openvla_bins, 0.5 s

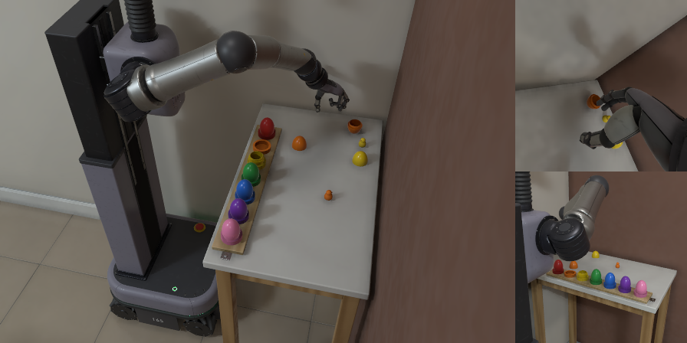R 213 -191 1452, -1 72 70, 98 -13 15, 53, tips 13 6 104, 20 72 105, 5 73 105, -8 34 55. Base. Camera 1796, 0 -72 -70

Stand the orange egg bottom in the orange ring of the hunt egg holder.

176 145 150 129 118 119 169 128 128 128 128 128 128 128 128 128 128 128 128 128 128 128
